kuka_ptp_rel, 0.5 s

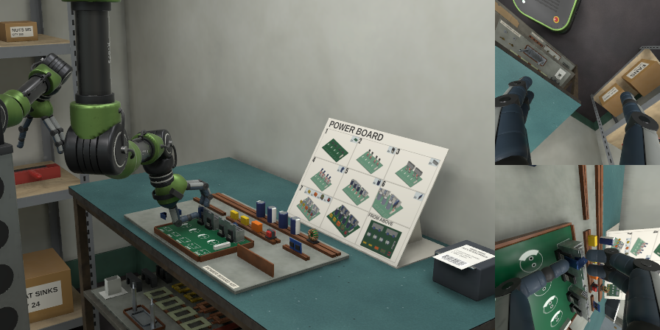R joints -30 -11 95 -9 -76 49, 462 -109 60, 74 -23 -63, 60 -19 78, 22, tips 0 -20 129, 12 20 131, -12 19 131. L joints 25 -12 120 -41 -100 -105, 324 412 175, 0 0 -100, -35 94 0, 126, tips 0 75 145, 12 -74 147, -12 -74 147. Torso joints 786. Base. Camera -685 -1256 654, 73 63 -28, 65 -76 0

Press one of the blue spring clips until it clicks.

R: PTP_REL {A1 3.38, A2 -1.09, A3 3.07, A4 4.96, A5 -4.09, A6 -15.09}
R: GRIP(21.9)
